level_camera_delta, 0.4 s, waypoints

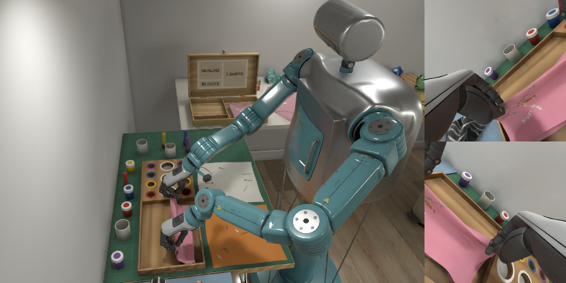R -102 850 819, 0 100 0, -99 0 -15, 0, tips 11 54 117, 20 37 120, 4 65 123. L -83 848 619, 0 100 0, 99 0 15, 0, tips 15 -39 124, 21 -54 125, 4 -54 125. Base. Camera 1696, 2 59 81, 100 -4 0

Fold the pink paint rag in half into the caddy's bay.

R479521497500500500500t509519488i498486491m500494498 L478521497500500500500t501494498i499504498m500502499
